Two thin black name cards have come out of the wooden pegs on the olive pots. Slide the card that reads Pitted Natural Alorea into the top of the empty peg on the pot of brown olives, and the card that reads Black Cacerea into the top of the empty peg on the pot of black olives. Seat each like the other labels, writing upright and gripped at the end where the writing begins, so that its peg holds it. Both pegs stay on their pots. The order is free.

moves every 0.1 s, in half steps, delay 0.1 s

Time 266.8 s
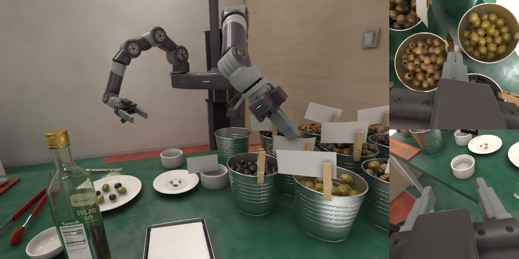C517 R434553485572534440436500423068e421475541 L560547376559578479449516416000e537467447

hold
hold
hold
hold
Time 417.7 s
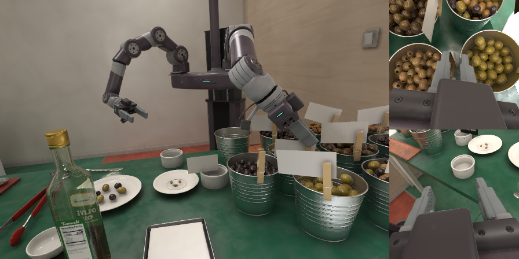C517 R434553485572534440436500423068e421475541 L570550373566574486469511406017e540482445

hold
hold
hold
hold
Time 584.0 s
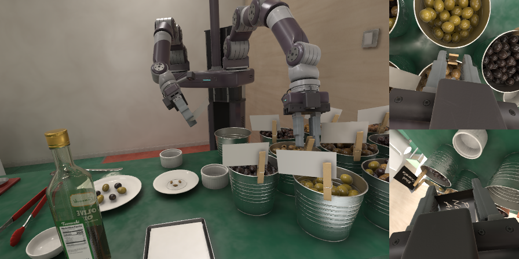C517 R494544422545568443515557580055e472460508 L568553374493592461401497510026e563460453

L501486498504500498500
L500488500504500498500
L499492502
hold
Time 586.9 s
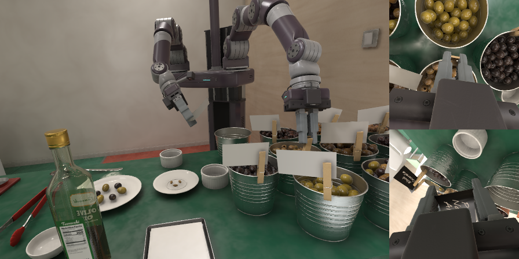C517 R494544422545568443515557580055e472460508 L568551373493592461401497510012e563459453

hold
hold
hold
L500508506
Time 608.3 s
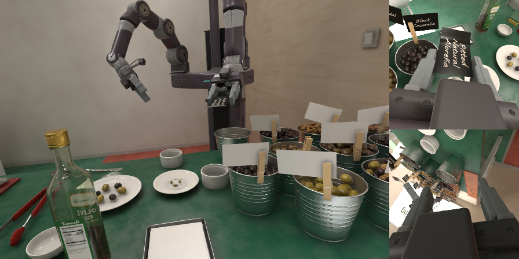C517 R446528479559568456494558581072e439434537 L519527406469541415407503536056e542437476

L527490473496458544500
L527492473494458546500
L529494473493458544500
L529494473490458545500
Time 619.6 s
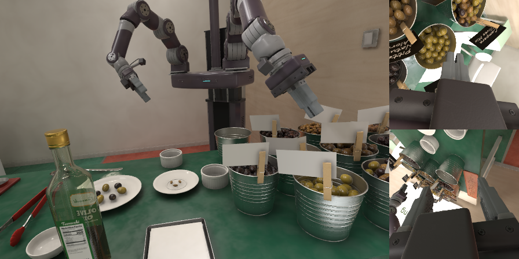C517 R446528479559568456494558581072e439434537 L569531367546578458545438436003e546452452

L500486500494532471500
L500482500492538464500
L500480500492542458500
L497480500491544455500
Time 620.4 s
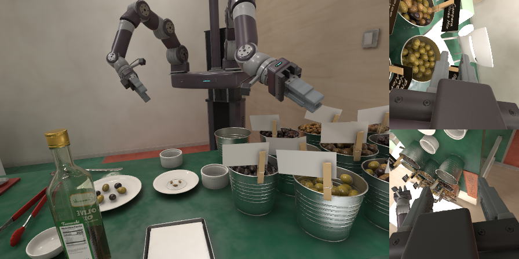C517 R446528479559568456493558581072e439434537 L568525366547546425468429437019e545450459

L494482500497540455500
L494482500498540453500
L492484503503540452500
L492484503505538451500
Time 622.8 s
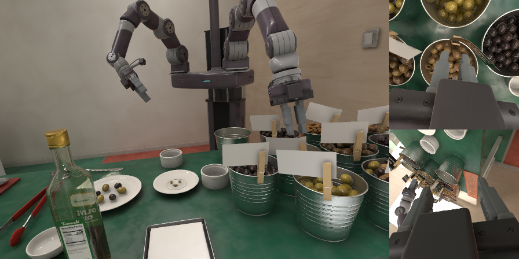C517 R446528479559568456494558581072e439434537 L565548382512595472401515509019e555452455

hold
hold
hold
hold
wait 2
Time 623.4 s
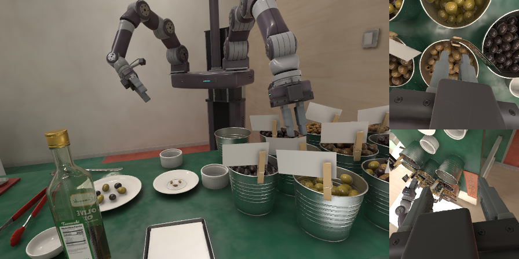C517 R446528479559568456494558581072e439434537 L565548381512595472401515509019e555453454

hold
hold
L500504500
L503512497502500501500
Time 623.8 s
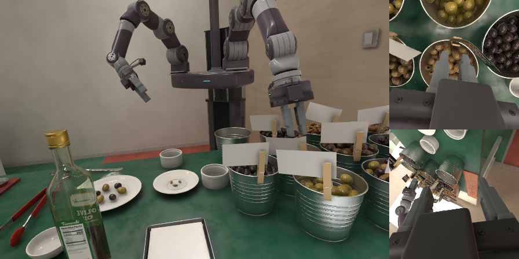C517 R446528479559568456494558581072e439434537 L565548381512595472401515509019e555453454

L504516495
L503518497
L501516496
L501514498
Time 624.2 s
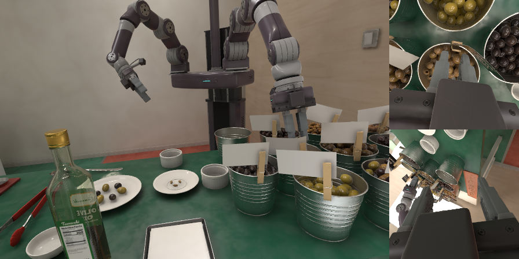C517 R446528479559568456494558581072e439434537 L566552380511596473401514509019e555456453

L501514498
L501512498
L501506498
hold
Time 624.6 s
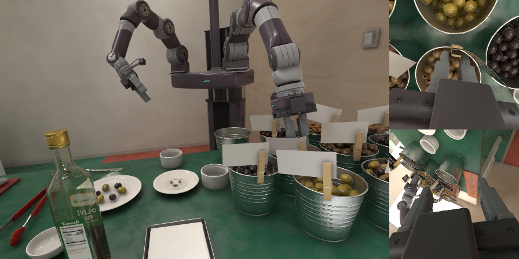C517 R446528479559568456494558581072e439434537 L566556379511595473401514509019e556460451

hold
hold
hold
hold
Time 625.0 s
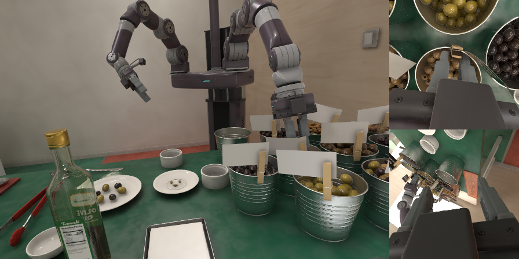C517 R446528479559568456494558581072e439434537 L566556379511595472401514509019e556460451

hold
hold
hold
hold
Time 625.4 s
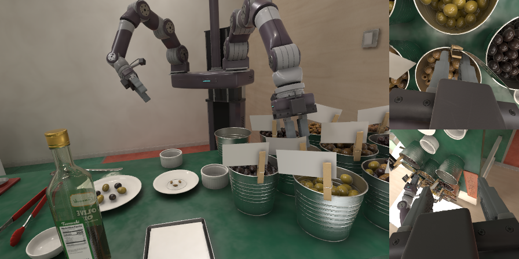C517 R446528479559568456494558581072e439434537 L566556379511595472401514509019e556460451

hold
L500496503500500500496
hold
L500498503499500502496
hold
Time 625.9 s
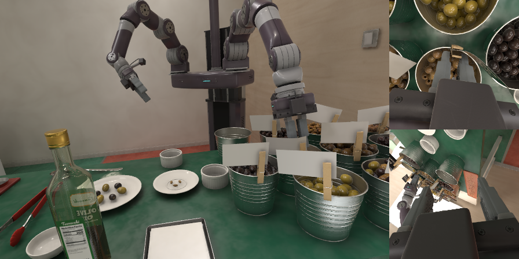C517 R446528479559568456494558581072e439434537 L566556379511596473401514509015e556460451

L500498503500500500497
hold
L499496504500500500497
hold
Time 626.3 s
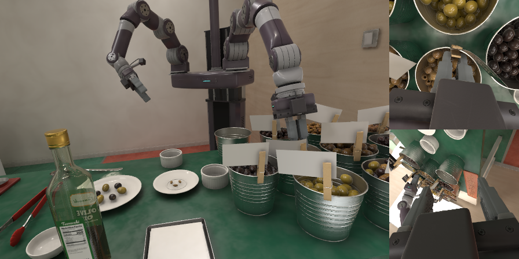C517 R446528479559568456494558581072e439434537 L566556379511595472401514509012e556460451

hold
L500498503
hold
hold
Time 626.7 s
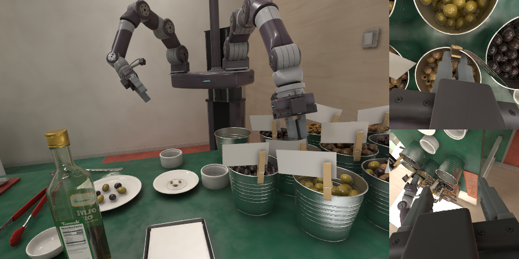C517 R446528479559568456494558581072e439434537 L566556379511595472401514509012e556460451

hold
hold
hold
hold
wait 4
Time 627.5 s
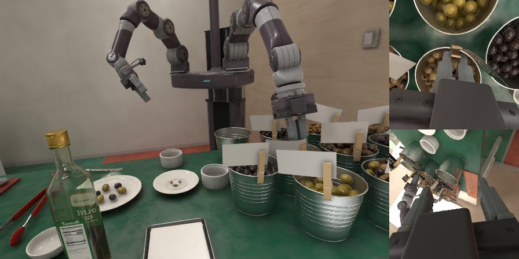C517 R446528479559568456494558581072e439434537 L566556379511595472401514509012e556460451

hold
hold
hold
hold
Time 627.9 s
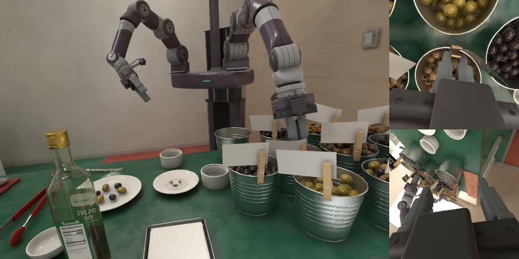C517 R446528479559568456494558581072e439434537 L566556379511595472401514509012e556460451

hold
hold
hold
hold
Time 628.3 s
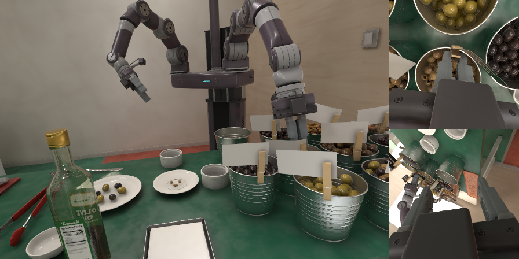C517 R446528479559568456494558581072e439434537 L566556379511595472401514509012e556460451

hold
hold
hold
hold
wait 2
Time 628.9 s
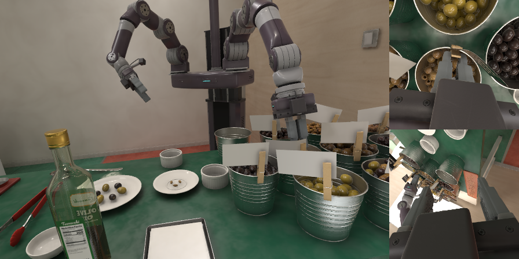C517 R446528479559568456494558581072e439434537 L566556379511595472401514509012e556460451

hold
hold
hold
hold
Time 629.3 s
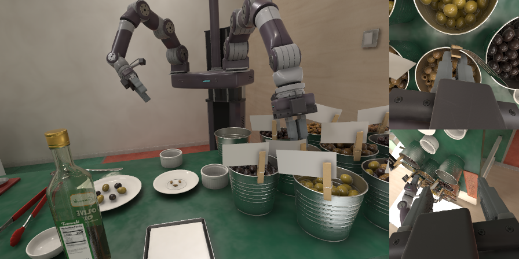C517 R446528479559568456494558581072e439434537 L566556379511595472401514509012e556460451

hold
hold
hold
hold
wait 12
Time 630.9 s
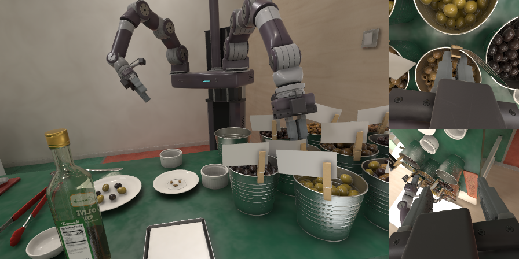C517 R446528479559568456494558581072e439434537 L566556379511595472401514509012e556460451

hold
hold
hold
hold
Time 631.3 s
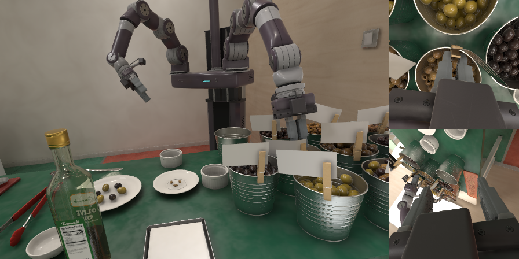C517 R446528479559568456494558581072e439434537 L566556379511595472401514509012e556460451

hold
hold
hold
L500496503
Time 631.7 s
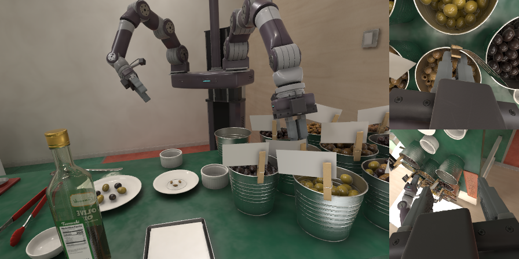C517 R446528479559568456494558581072e439434537 L566556379511595472401514509012e556460451

L502494501500500503500
L504492501502500507500
L506492502504500511500
L507494501505500512500
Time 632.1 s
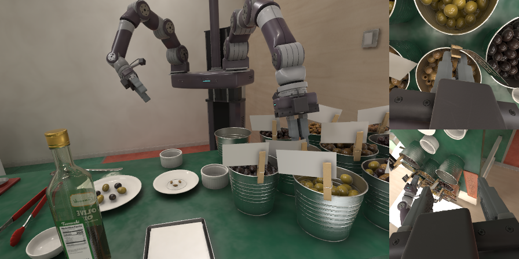C517 R446528479559568456494558581072e439434537 L567555379507596473401510509012e557460451

L507494501505502512500
L506494502504502511500
L504494501502502510500
L504494501502500510500
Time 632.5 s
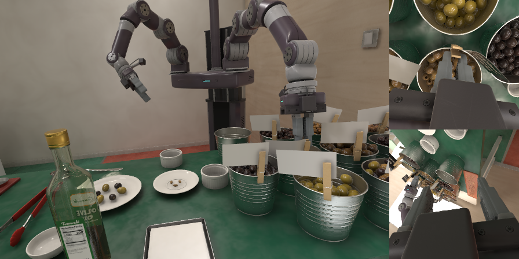C517 R446528479559568456494558581072e439434537 L568555378498597476401501510012e561461450

hold
L500496503500500503500
L500496503
hold
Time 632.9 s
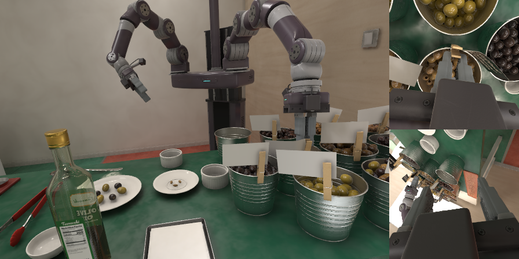C517 R446528479559568456493558581072e439434537 L568554378494597477401497510012e562462450

hold
hold
hold
hold
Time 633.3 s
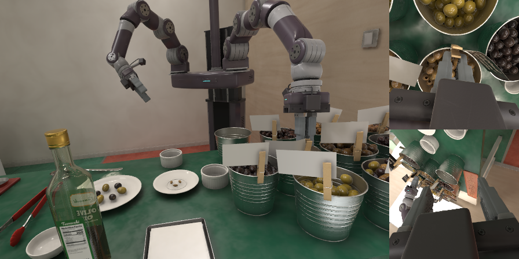C517 R446528479559568456494558581072e439434537 L568554378494597477401497510012e563462450

hold
hold
hold
hold
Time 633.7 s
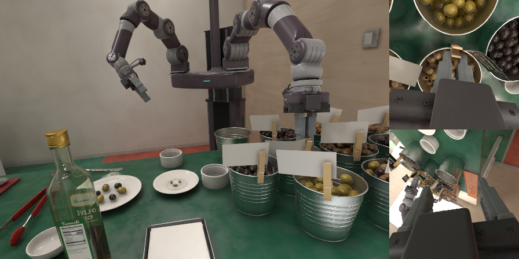C517 R446528479559568456494558581072e439434537 L569554378494597477401497510012e563462450

hold
hold
hold
hold
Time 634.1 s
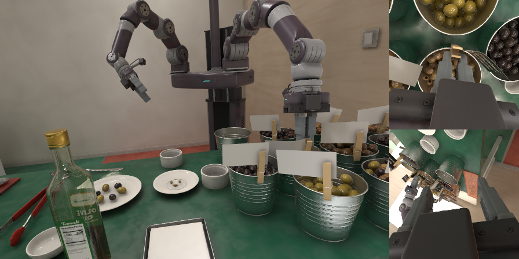C517 R446528479559568456494558581072e439434537 L569554378494597477401497510012e563462450

hold
hold
hold
hold
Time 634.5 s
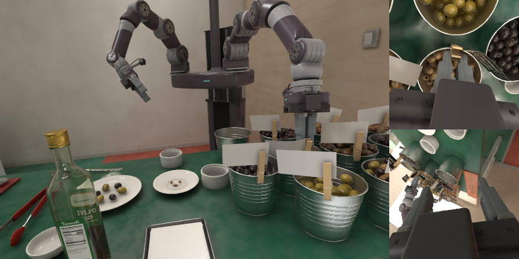C517 R446528479559568456494558581072e439434537 L569554378494597477401497510012e563462450

hold
L500494503
L500492503
L500488503
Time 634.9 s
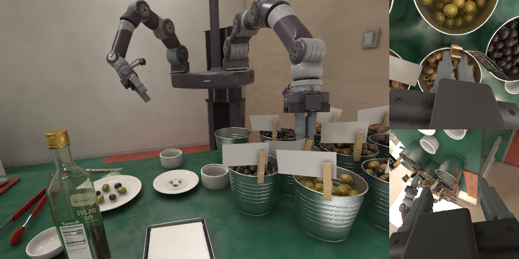C517 R446528479559568456494558581072e439434537 L569554378494597477401497510012e563462450

L500488500
L500488500
L499488502
L499490502
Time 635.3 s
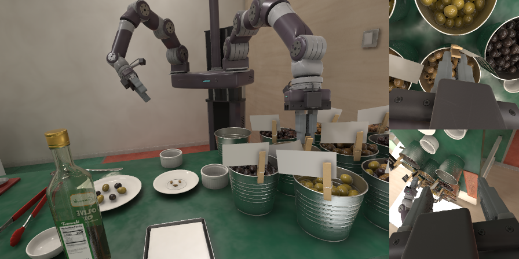C517 R446528479559568456494558581072e439434537 L569552378494597477401497510012e563461450

L500494503
hold
hold
L500496503
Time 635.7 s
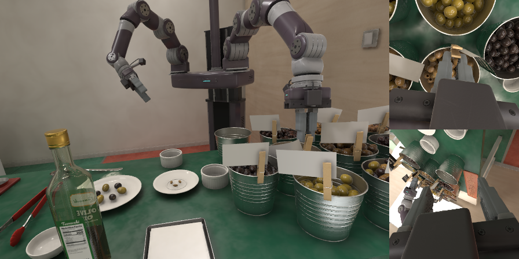C517 R446528479559568456494558581072e439434537 L569551378494597477401497510012e563461451

hold
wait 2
L497500503
L497502503
L500502503
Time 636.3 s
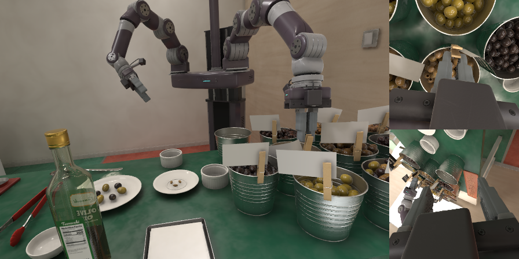C517 R446528479559568456494558581072e439434537 L569551378494597477401497510012e563461450

L500502503
hold
L499500504
hold
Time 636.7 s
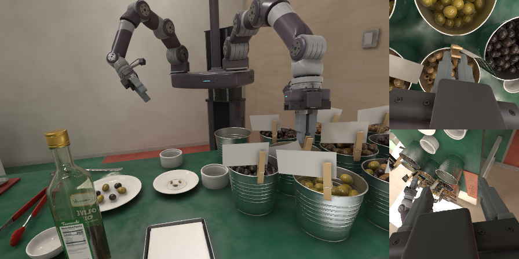C517 R446528479559568456494558581072e439434537 L568552378494597477401497510012e563461450

hold
hold
hold
hold
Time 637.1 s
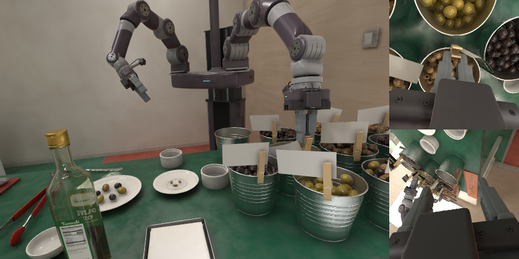C517 R446528479559568456494558581072e439434537 L568552378494597477401497510012e562461450

hold
hold
hold
L500500503500502500494
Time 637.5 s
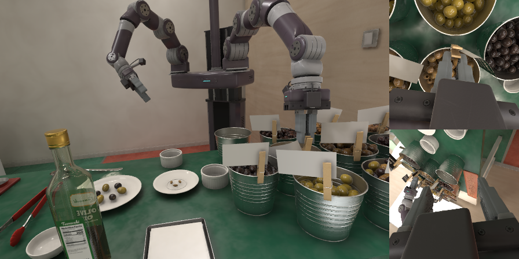C517 R446528479559568456494558581072e439434537 L568552378494597477401497510012e563461450

L502500504500502500494
L502500504503500500494
L502500504503500500510
L500500506500500500504
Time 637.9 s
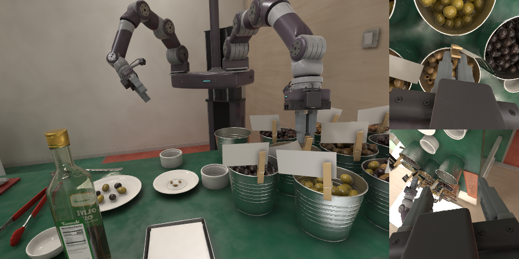C517 R446528479559568456494558581072e439434537 L569552378494597477401496511011e563461450

L500498503
hold
hold
hold
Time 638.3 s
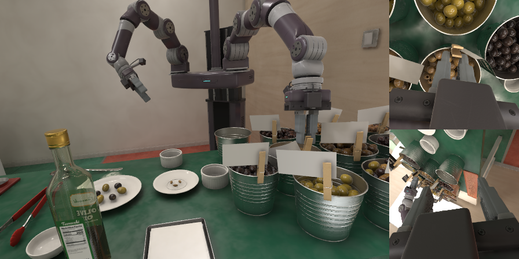C517 R446528479559568456493558581072e439434537 L569553378494597477401496511015e563461450

hold
hold
hold
hold
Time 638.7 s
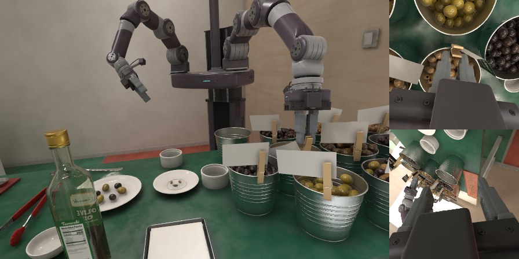C517 R446528479559568456493558581072e439434537 L569553378494597477401496511015e563461450

L500490506
L499482507
L501476508
L501474508
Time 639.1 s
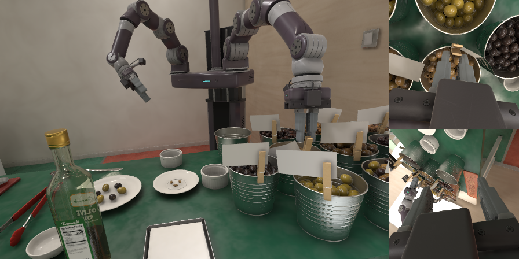C517 R446528479559568456494558581072e439434537 L569551378494597477401496511015e563460451

L502466510
L504460511
L502462513
L502468510
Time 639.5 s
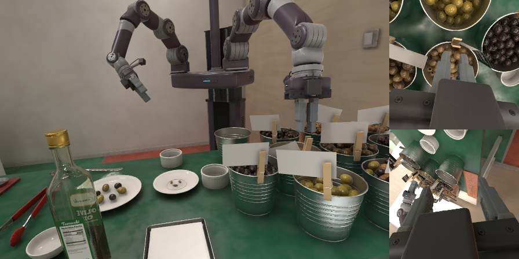C517 R446528479559568456494558581072e439434537 L569544380494597477401496511015e563454453

L500480506
hold
hold
hold
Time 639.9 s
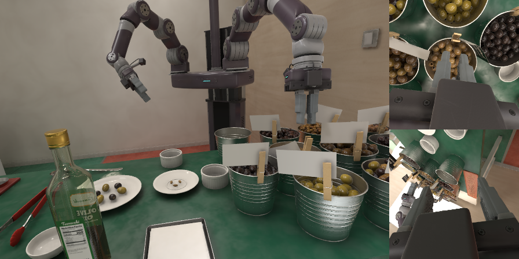C517 R446528479559568456494558581072e439434537 L569540381494597477401496511015e563452454

L496474505498502499507
L492450503494506495500
L490440499479518484500
L490442496466528475500
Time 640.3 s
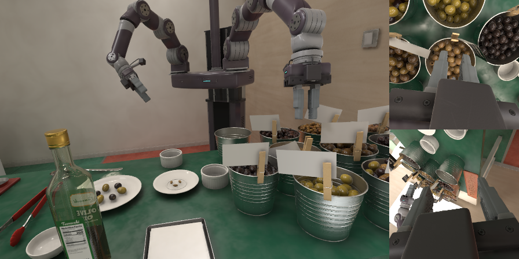C517 R446528479559568456493558581072e439434537 L569536380495597476401498513022e562448456

L483442495457534473500
L474446499454534473500
L460452503452532476500
L445460505449530482500
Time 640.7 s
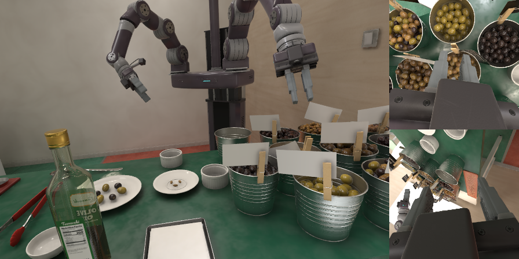C517 R446528479559568456493558581072e439434537 L565524379505586448408524532022e557435466

Re502502501 L438468507446530482500e478482528
L437476508445526484500
L441490509445516489500
L447504509450504499500
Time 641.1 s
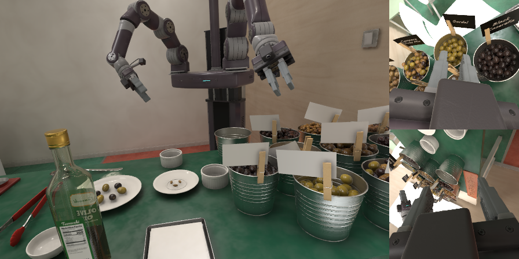C517 R446528479559568456493558581072e439434537 L553517380501559419421550536022e552431473

L464512508461482517500
L479516506474464533500
L489520506483454538500
L496524507487450536500
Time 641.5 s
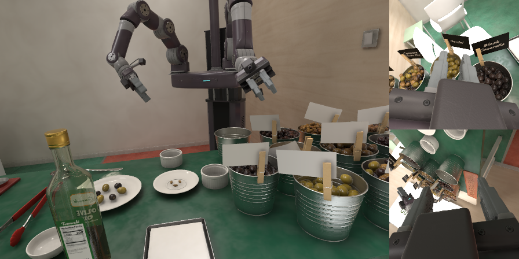C517 R446528479559568456494558581072e439434537 L544520382507534406414549512022e544440470

L499526507492446533500
L499528507497444527500
L499528510504440522500
L499528513508440518500
